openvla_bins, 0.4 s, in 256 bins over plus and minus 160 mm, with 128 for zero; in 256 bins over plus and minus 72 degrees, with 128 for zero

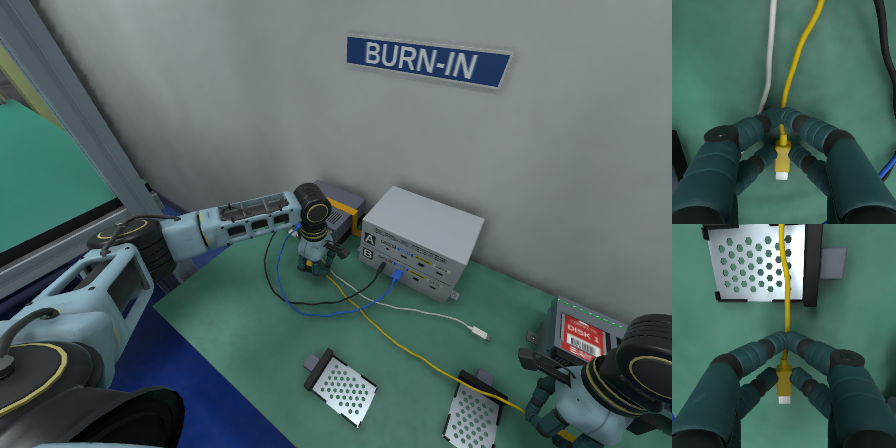R 329 310 403, -7 78 62, 57 -48 67, 0, tips 19 -2 130, 19 6 132, -19 12 131, -19 -12 131. L -46 118 682, 2 72 69, -55 58 -60, 0, tips 19 2 131, 19 -7 132, -19 -13 130, -19 11 130. Base. Camera 574, 0 -72 -69

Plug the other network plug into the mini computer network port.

105 113 147 129 115 117 0 128 128 128 128 128 128 128 128 128 128 128 128 123 115 122 128 141 140 1 128 128 128 128 128 128 128 128 128 128 128 128 128 128 128
